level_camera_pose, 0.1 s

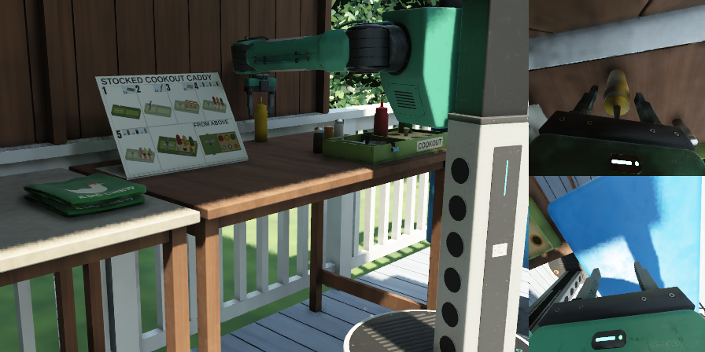R 837 113 2109, 1 100 0, 84 -1 54, 63. L -15 229 2177, 0 100 -1, 91 0 42, 69. Base. Camera 1142, 0 21 98, 100 0 0
R709528777501600500584499554063 L496557794500600499591500542069 B500500500

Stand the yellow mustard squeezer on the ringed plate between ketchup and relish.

L496561794
